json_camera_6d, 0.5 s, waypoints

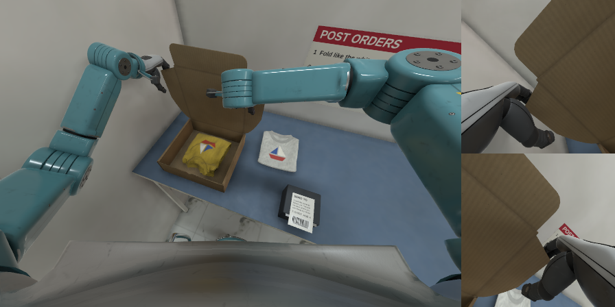R 90 -168 515, 18 28 94, 50 -85 16, 52, tips 15 13 124, 21 80 126, 4 80 126. L -247 -273 587, 6 25 97, -15 96 -24, 52, tips 15 -13 124, 21 -80 126, 5 -80 125. Base. Camera 619, 0 -56 -83
{"right": {"position": [0.090, -0.168, 0.515], "rotation": [-0.845, -0.446, 0.294, 0.504, -0.849, 0.159], "gripper": 0.052, "thumb": [0.015, 0.013, 0.124], "index": [0.021, 0.080, 0.126], "middle": [0.004, 0.080, 0.126]}, "left": {"position": [-0.247, -0.273, 0.587], "rotation": [0.987, 0.130, -0.095, -0.150, 0.960, -0.238], "gripper": 0.052, "thumb": [0.015, -0.013, 0.124], "index": [0.021, -0.080, 0.126], "middle": [0.005, -0.080, 0.125]}, "base": [0.000, 0.000, 0.000]}

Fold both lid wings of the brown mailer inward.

{"right": {"position": [0.078, -0.155, 0.506], "rotation": [-0.812, -0.488, 0.321, 0.550, -0.824, 0.139], "gripper": 0.052, "thumb": [0.015, 0.013, 0.124], "index": [0.021, 0.080, 0.126], "middle": [0.004, 0.080, 0.125]}, "left": {"position": [-0.248, -0.257, 0.576], "rotation": [0.995, 0.078, -0.060, -0.090, 0.967, -0.239], "gripper": 0.052, "thumb": [0.015, -0.012, 0.125], "index": [0.021, -0.080, 0.126], "middle": [0.004, -0.081, 0.125]}, "base": [0.000, 0.000, 0.000]}
